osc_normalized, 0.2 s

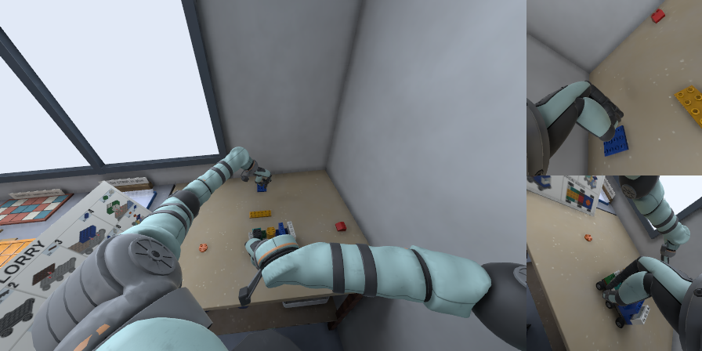R 248 236 140, 0 0 -100, 36 93 0, 0, tips 13 31 105, 14 47 106, 5 36 62. L 554 462 70, -1 -1 -100, -85 53 1, 0, tips 18 -37 68, 15 -39 104, 5 -37 62. Base. Head 40 35. Camera 105 60 622, 58 52 -63, 64 -77 -5

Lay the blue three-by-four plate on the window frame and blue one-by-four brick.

[0.000, 0.000, 0.000, 0.000, 0.000, 0.000, 1.00, 0.000, 0.000, 0.000, 0.000, 0.000, 0.000, 0.000, 0.000, 0.000, 0.124, 0.159, -0.072, -0.001, 0.004, 0.356, 1.00, 0.000, 0.000, 0.000, 0.000, 0.000, 0.000, 0.000, 0.000, 0.000, 0.000, 0.000, 0.000, 0.000, 0.000]
